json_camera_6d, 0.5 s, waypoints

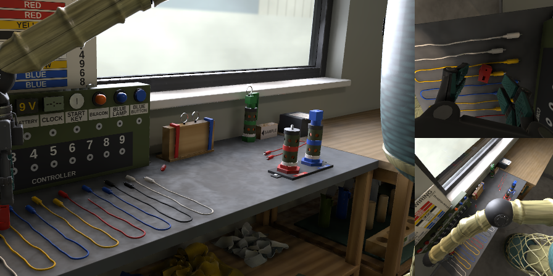R -409 104 917, -4 97 24, -35 -24 90, 70. Base. Camera 423, 5 -97 -24
{"arm": {"position": [-0.409, 0.104, 0.917], "rotation": [-0.935, 0.047, -0.352, -0.353, -0.240, 0.904], "gripper": 0.070}, "base": [0.000, 0.000, 0.000]}

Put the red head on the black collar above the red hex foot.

{"arm": {"position": [-0.412, 0.116, 0.920], "rotation": [-0.935, 0.041, -0.351, -0.350, -0.244, 0.904], "gripper": 0.044}, "base": [0.000, 0.000, 0.000]}
